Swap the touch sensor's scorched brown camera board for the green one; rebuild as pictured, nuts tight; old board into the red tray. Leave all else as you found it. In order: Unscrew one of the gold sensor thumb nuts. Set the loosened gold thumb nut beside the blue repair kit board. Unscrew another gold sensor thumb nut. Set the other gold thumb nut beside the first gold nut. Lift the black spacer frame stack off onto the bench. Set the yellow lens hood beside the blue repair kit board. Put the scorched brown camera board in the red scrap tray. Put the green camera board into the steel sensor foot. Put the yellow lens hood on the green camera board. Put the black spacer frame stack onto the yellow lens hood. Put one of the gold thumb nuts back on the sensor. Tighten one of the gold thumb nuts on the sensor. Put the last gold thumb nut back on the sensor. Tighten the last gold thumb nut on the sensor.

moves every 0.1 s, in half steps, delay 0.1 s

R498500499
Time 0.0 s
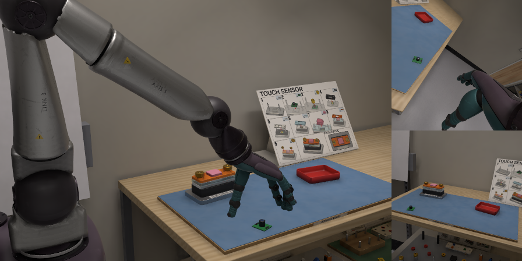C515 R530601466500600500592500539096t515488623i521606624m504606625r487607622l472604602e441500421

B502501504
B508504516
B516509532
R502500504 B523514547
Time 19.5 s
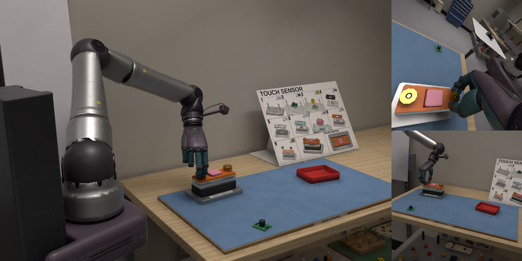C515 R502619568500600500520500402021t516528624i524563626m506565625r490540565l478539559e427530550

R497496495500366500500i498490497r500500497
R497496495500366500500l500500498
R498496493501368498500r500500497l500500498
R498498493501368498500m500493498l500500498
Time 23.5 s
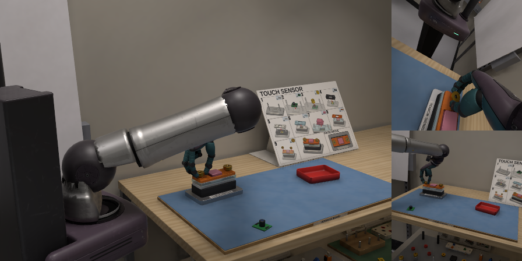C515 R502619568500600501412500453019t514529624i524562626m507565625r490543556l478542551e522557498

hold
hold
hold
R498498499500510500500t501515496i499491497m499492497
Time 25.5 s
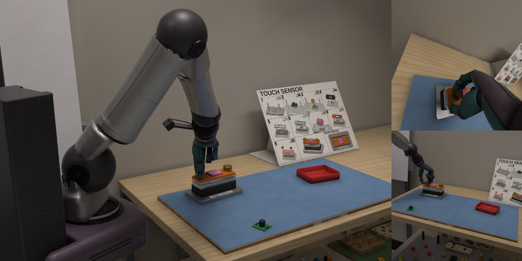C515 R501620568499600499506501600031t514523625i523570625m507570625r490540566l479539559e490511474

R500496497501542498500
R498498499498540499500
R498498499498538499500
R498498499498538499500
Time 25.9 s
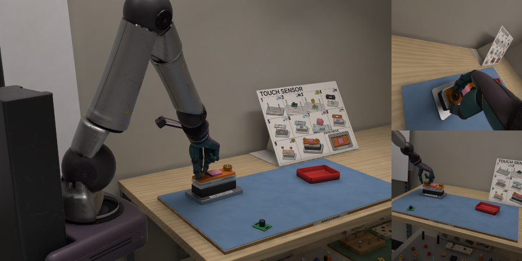C515 R501620568499600499537501593031t514523625i523570625m507570625r490540566l479539559e470501488

R500496497501534498500
R500496497501530498500
R500496497501528498500
R500498497500528500500
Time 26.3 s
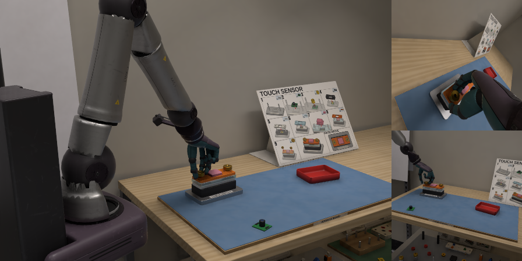C515 R501620568500600500553500584031t514523625i523570625m507570625r490540566l479539559e460499495

R500498497500528500500
R501498498500528500500e441502539
R501498498498528499500
R501498498498528499500
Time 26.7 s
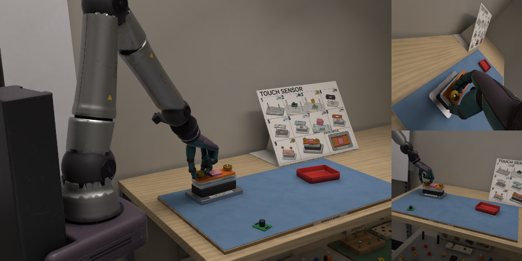C515 R501619568499600500567500574031t514523625i523570625m507570625r490540566l479539559e450499503

R500498497498530499500e444508536
R500498497500540500500
R500498497500552500500e430518546
R500498500501560498500
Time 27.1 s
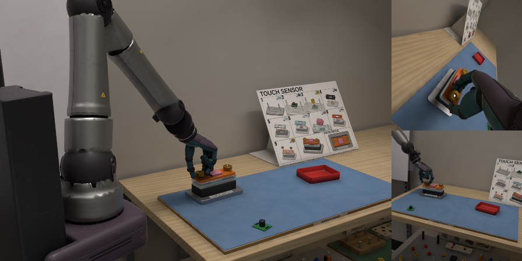C515 R501619568499600499582501557031t514523625i523570625m507570625r490540566l479539559e437501511

R500496500500566497500e429528550
R503498500500586497500
R501498498500608500500
R501500498500622500500
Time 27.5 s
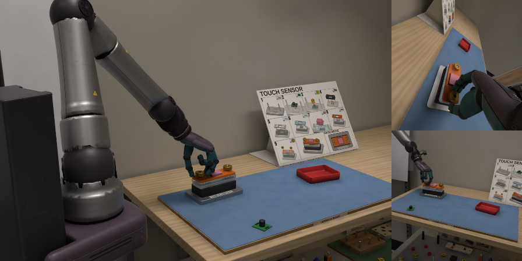C515 R501619568500600500599500517031t514523625i523570625m507570625r490540566l479539559e424507521

R498500499500628500500
R498502499500628500500
R498502499499628502500
R498502499499628502500
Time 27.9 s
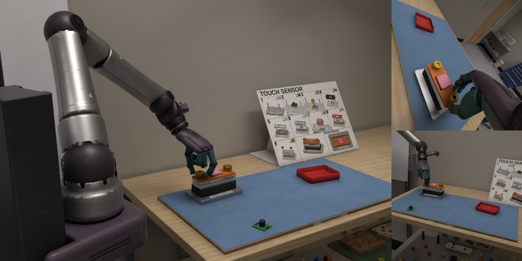C515 R501619568501600500588500453031t514523625i523570625m507570625r490540566l479539559e420515533

R500500500500630503500
R501500498500630503500
R501500498500626503500
R503502497500608503500
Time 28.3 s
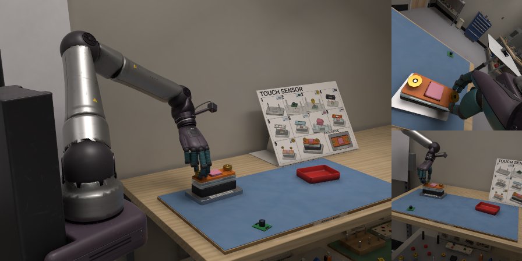C515 R501619568501600500521500402031t514523625i523570625m507570625r490540566l479539559e428530550

R500502497500586503500
R501500496502552504500
R501500496502526504500
hold
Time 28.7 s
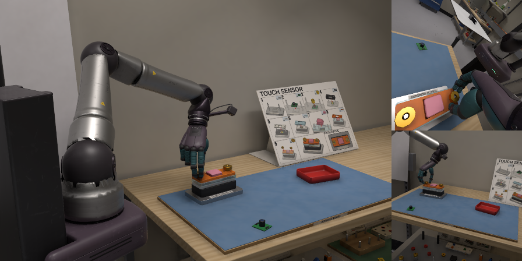C515 R501619568501600499475499403031t514523625i523570625m507570625r490540566l479539559e436534554

hold
hold
hold
R500500497500494500500t501506500i500495500m500494500
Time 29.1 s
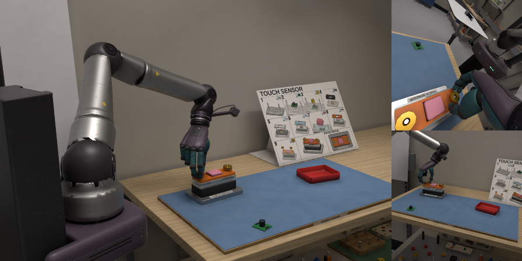C515 R501619568500600500473500404031t514523625i523570625m507570625r490540566l479539559e437534554

R500500497500486500500i500491500
R500498497501466498500i500496500m500494500
R500498497501444498500t500500499m500499500
R500498497501414498500t500508498i500498499m499496498r500500499
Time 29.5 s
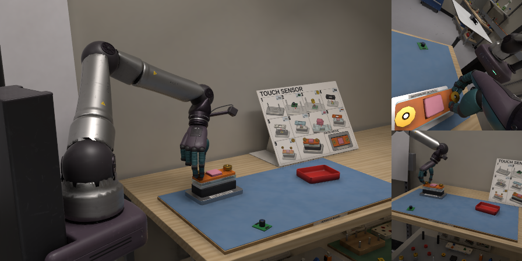C515 R501619568500600500490500401024t516526625i524565625m507565626r490540566l479539559e433532552

R500498497500390500500t500516496i499494498m499493497r500500497l500501498
R500498497500374500500t501519495i499492498m499491496l501500497
R498498496498370499500t501520494i499492498m500491496r500500497l501501497
R500496494498368499500t500519494r500500497l501501497
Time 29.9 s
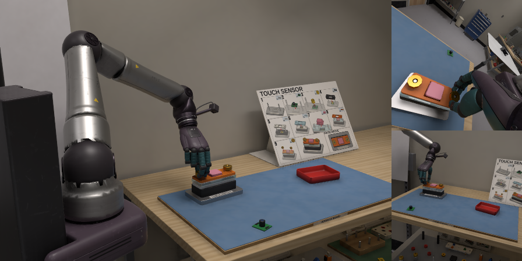C515 R501619568499600500547501412020t516529624i523564625m506564625r490540563l479539557e425526546

R500496494498368499500
R500496494501368498500r500500497l500500498
R500498494501368498500r500501497l500500498
R500498494501368498500
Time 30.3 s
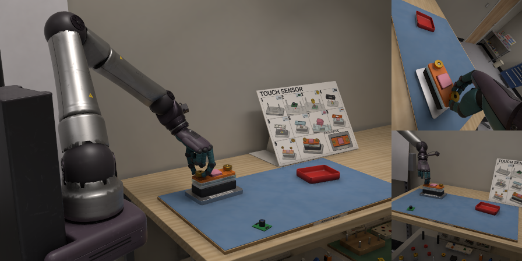C515 R501619568499600500596500471020t516529624i524564625m506564625r490540560l479540554e420514531

R500498494501372498500t499519494r500501497l500501498
R500496494501398498500
R500496494501428498500
R501498496500450500500t498518494i498491497r500501499l500501499
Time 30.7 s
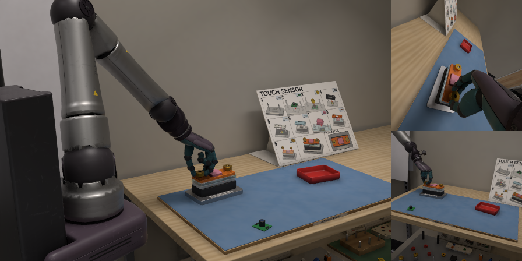C515 R501619568500600500590500544019t516530624i524564625m506564625r490541557l478541552e432503515

R502498494500460500500
R502498494502462501500
R502498494502462501500
R502498494502464501500
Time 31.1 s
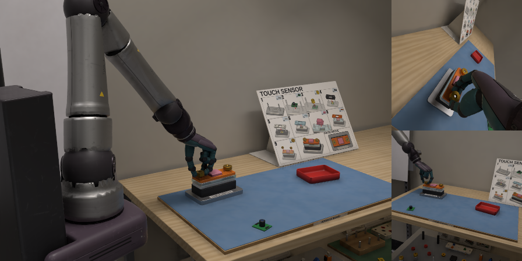C515 R501619568500600500577500564019t515530624i523564625m506565625r490542556l478542551e442500508

R502498494500468500500
R502498494500470500500
R502498494500472500500
R502498494502472501500
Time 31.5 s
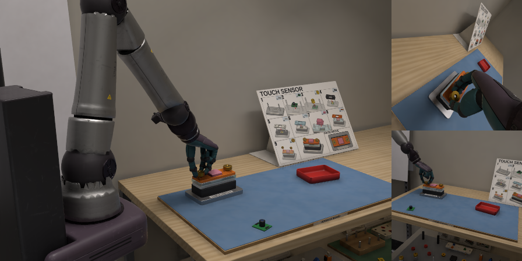C515 R501619568500600499564500576019t515530624i523564625m506565625r490542556l478542551e450499503

R502498494502474501500
R502498494502474501500
R502498494500474500500e561510455
R502498494500474500500
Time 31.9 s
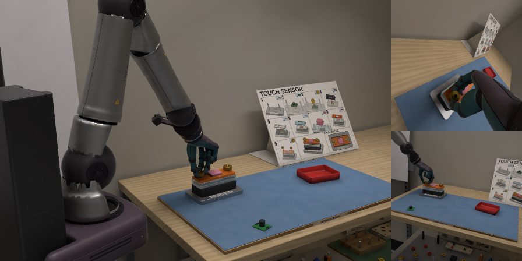C515 R501619568500600500551500586019t515530624i524564625m506565625r490542556l478542551e461499495

R502498494500472500500e564516452
R502498494500464503500e584528437
R504498495500452503500
R504498495500442503500e619560412
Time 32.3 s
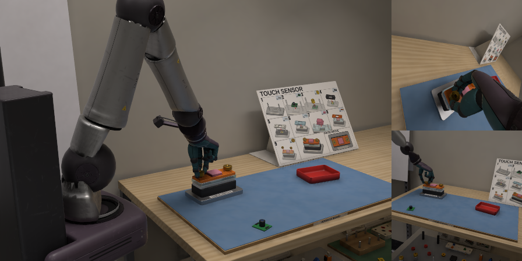C515 R501619568501600499529501596019t515530624i524564625m506565625r490542556l478542551e476503483

R504496495502436501500e615570416
R504496495502422501500
R503496497500402503500t500516495m500489496r499501499
R504496495500384503500
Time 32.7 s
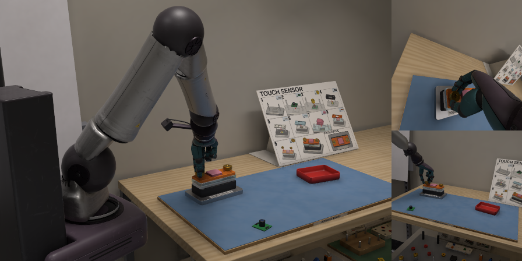C515 R501619568501600499484501599020t514530624i523564625m506565625r490542556l478542551e498518469

R504496498500374503500
R503496497502370501500
R503496497502370501500
R501496498502368501500
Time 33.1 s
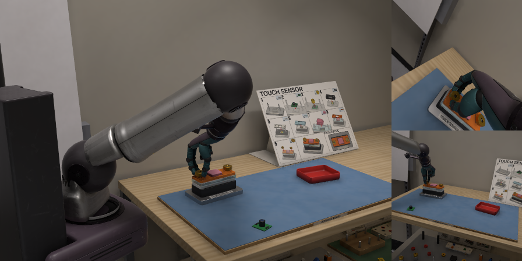C515 R501619568501600500420500561020t515530624i523564625m506565625r489543556l478542551e517543470

R501498498499368502500
R501496498497368500500
R500496500497368500500
R500496500497382500500
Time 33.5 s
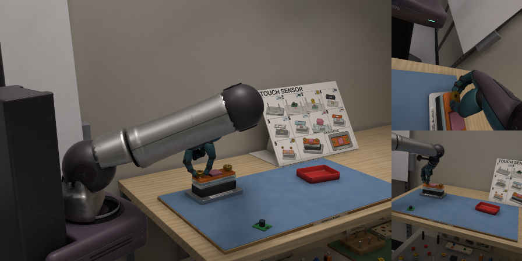C515 R502619568500600501401500486020t514530624i523564625m506565625r489543556l478542551e522553489

R498496499498402499500
R498496499498434499500
hold
hold
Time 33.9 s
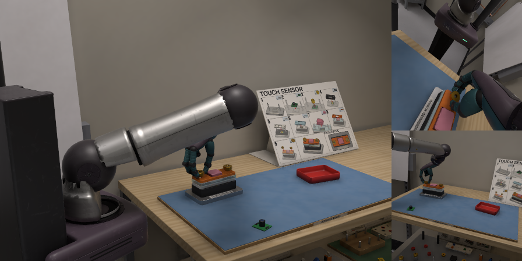C515 R502619568500600500417500445020t514530624i523564625m506565625r489543556l478542551e521555499

hold
hold
R500498497500510500500t501512497i499493498m500493497e504506493
R500498497500524500500t500503499i500498499m500498499e505506481
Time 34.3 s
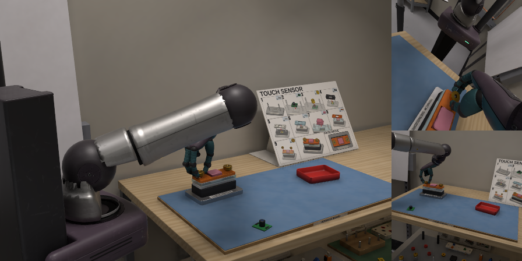C515 R502619568500600500418500443020t514530624i523564625m506565625r489543556l478542551e521555500

R500498497500550500500t500499500i500501500m500501500
R500498497500574500500t500497500i500504500m500503500
R500498497500600500500t501496500i500504500m500504500
R500498497502616501500t501497500e499472395
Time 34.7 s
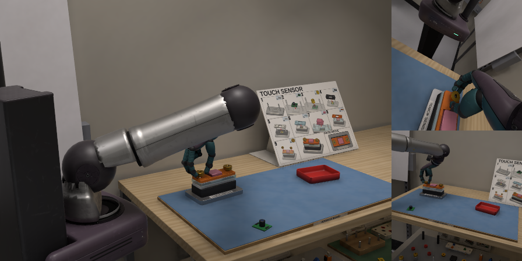C515 R502619568500600499402500479026t514526624i524567625m506568626r489543556l478542551e522553491

R500496497502624501500r500499501l500499501
R498498496502628501500t501499500r500499502l500500503
R498498496501630498500i500501500r500498506l501498505
R497498497501630498500r500500504l500499503
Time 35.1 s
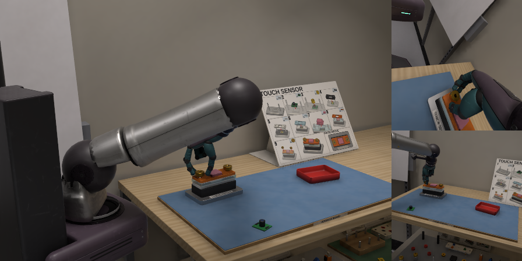C515 R502619568500600499410500543029t515525624i524569625m506570626r490542558l478541553e520548477

R497498497503630500500r500499503l500500503
R497500497503630500500r500500502l500500502
R497500497503626500500
R497502497501620498500r500500502
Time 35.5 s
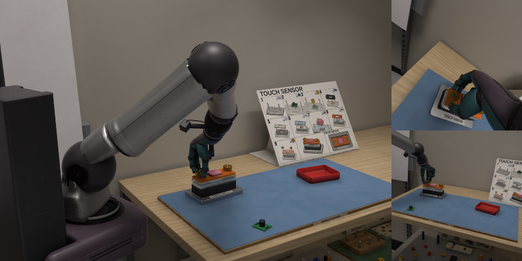C515 R501619568500600499465501594030t515524624i524569625m506570626r490541562l478540557e507529466

R498498499501598498500r500500502l501500501
R500496497501572498500r500500502l501500501
R501496498503552500500r500500502
R500498497501542498500l500499501
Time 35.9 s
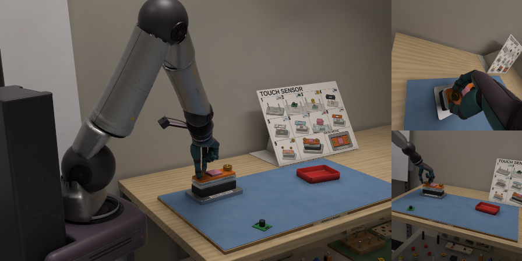C515 R501619568499600499523501597030t515524624i524569625m506570626r490541565l479540558e480505480

R500498497501540498500
R498498499500538497500r500499501
R498498499501538498500l501500501
R498496499501534498500
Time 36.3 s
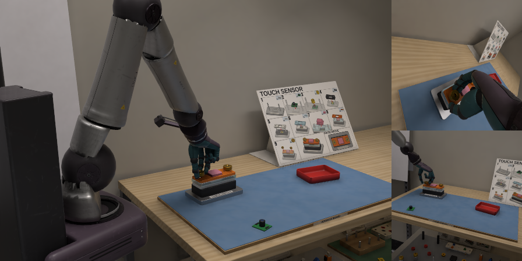C515 R501620568500600500545501589030t515524624i524569625m506570626r490540566l478539559e466500491

R500496497500530500500
R500496497500528500500
R500498497498528499500
R500498497498528499500e438500542
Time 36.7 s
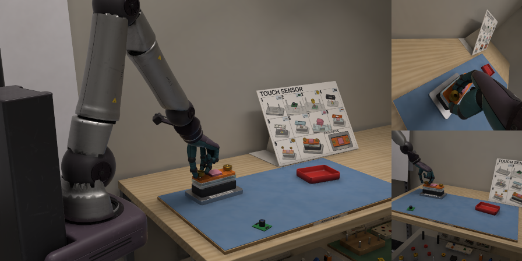C515 R501619568499600500560500580030t515524624i524569625m506570626r490540566l479539560e455499499

R500498497498528499500
R503498497500528500500
R501498498501530498500
R501498498501530498500
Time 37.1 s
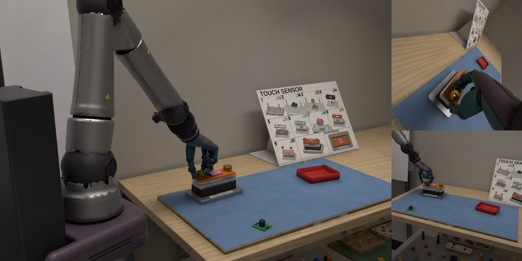C515 R501619568499600500573501569030t515524624i524569625m506570626r490540566l479539560e445499505

R498498499500540500500e430514543
R501498498500550500500e429518545
R500496500500558500500
R500496500500564497500
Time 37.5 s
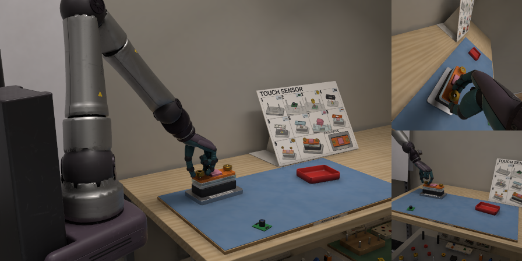C515 R501619568499600500588501547030t515524624i524569625m506570626r490540566l479539560e434502513

R500498500500584497500e426538560
R501500498498604499500
R501498498500620500500
R501500498500626500500
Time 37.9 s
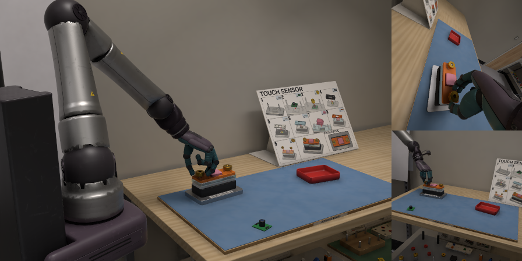C515 R501619568500600500600500492030t515524624i524569625m506570626r490540566l479539560e422509524

R498500499500630500500
R498502499499630502500
R498502499499630502500
R500502500500628503500
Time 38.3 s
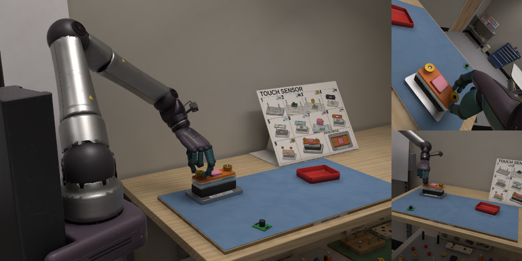C515 R501619568501600500565499424031t515524624i524569625m506570626r490540566l479539560e421522540

R501502498500628503500
R501502498500626503500
R503502497500612503500
R503500497500590503500
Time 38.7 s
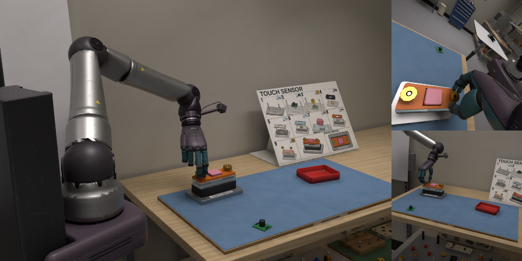C515 R501619568502600499497500400031t515524624i524569625m506570626r490540566l479539560e431532552

R501500496502556504500
R501500496
hold
hold
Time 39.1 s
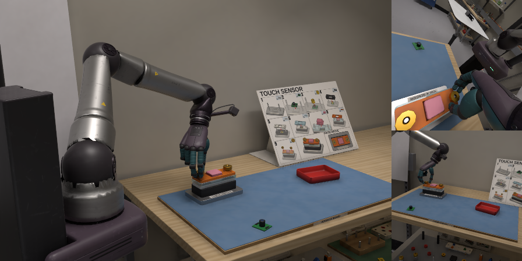C515 R501619568500600500473500404031t515524624i524569625m506570626r490540566l479539560e436534554

hold
R501498498500494500500t500504500i500491500m500494499
R500498497500486500500
R500498497500466500500t500504500i500496500m500495500
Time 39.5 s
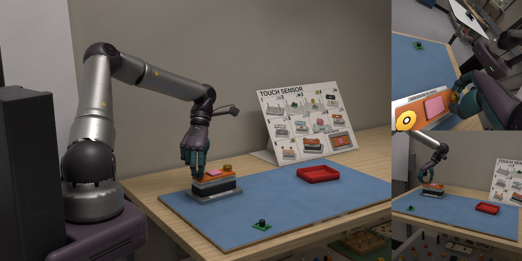C515 R501619568500600500476500403024t515527624i524564625m506567625r490540566l479539560e436534554

R500500497500444500500t500504500i499502500m500501500
R500500497500414500500t500506499i499497499m500498499l500500499
R498500496500390500500t500513497i499492498m500494498r500500497l500500497
R497498495500374500500t500518494i499488497m500490497
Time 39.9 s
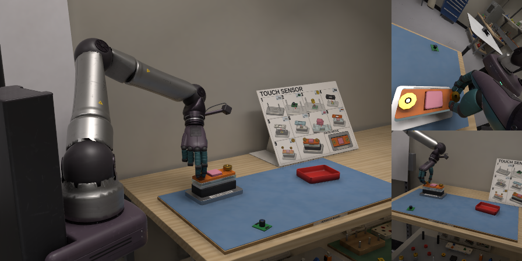C515 R502619568500600500511500401022t516528624i524565625m506566625r490540566l479539559e431531551

R497498495500368500500t500518494r500500497
R497498495500368500500t500520494i498490497m499491497r500500497l501501498
R497498495498368499500t499520494l501501498
R498498493500368497500r500500497l501501498
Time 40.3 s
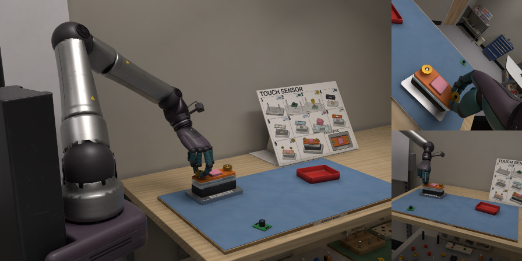C515 R502619569499600500577501436020t517528624i524562625m506564625r490540562l479540556e421520539

R498498493501366498500m500492497r500500497l500500498
R499498492500366500500
R499498492500372500500t498520494r500501497l500500498
R499498492501398498500
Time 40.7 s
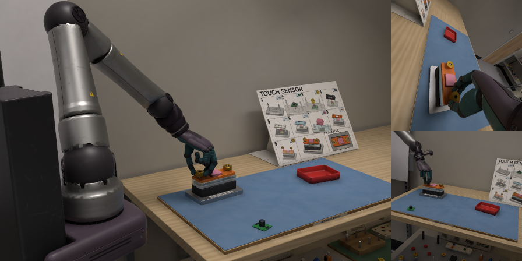C515 R501619569499600500599501510020t517528624i524562625m506564625r490540559l479540554e423508523

R499498492501428498500
R499498492501450498500t497519494r500501499l500501498
R502498491500460500500
R502498491500462500500
